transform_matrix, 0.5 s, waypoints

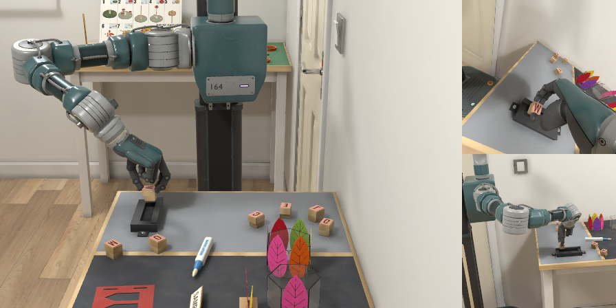R 414 -207 70, -11 2 -99, 12 99 1, 24, tips 16 29 124, 23 68 125, 7 68 125, -10 42 56, -22 42 51. Base. Camera 1804 -141 676, -93 9 -36, 9 100 0
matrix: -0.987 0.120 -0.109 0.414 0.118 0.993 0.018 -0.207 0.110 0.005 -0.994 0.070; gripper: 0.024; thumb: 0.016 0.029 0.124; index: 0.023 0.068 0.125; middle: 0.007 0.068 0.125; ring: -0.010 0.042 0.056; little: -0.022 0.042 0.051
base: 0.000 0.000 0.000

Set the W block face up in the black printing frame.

matrix: -0.986 0.126 -0.109 0.412 0.125 0.992 0.018 -0.206 0.110 0.004 -0.994 0.058; gripper: 0.010; thumb: 0.017 0.047 0.118; index: 0.022 0.059 0.123; middle: 0.006 0.058 0.122; ring: -0.010 0.041 0.057; little: -0.021 0.042 0.051
base: -0.001 0.000 0.000
